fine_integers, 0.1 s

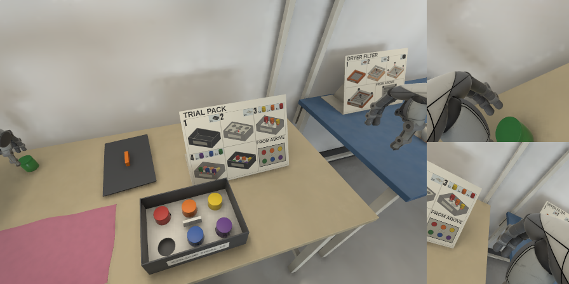R 473 -404 367, 0 0 -100, 100 -9 0, 67, tips 12 9 134, 26 92 136, 7 93 136, -11 43 71. L 681 753 86, 0 0 -100, -87 -50 0, 68, tips 12 -9 134, 26 -93 136, 6 -93 136, -11 -43 72. Base. Head -1 44. Camera 136 -3 666, 72 -2 -69, -2 -100 0
47250,-40409,36724,-23129,-21183,11,6742,1176,881,13377,2584,9228,13566,705,9257,13563,-1050,4343,7137,68067,75269,8587,-27191,15728,54,6795,1175,-885,13388,2616,-9308,13583,643,-9293,13578,-1062,-4301,7156,0,0,0,-244,7636

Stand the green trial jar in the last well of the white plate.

47373,-40378,36658,-23165,-21174,76,6774,1220,861,13366,2588,9243,13566,701,9239,13561,-1050,4335,7115,68148,75337,8458,-27198,15735,50,6794,1127,-900,13384,2615,-9321,13583,641,-9306,13581,-1064,-4300,7165,7,11,-1,-243,7635
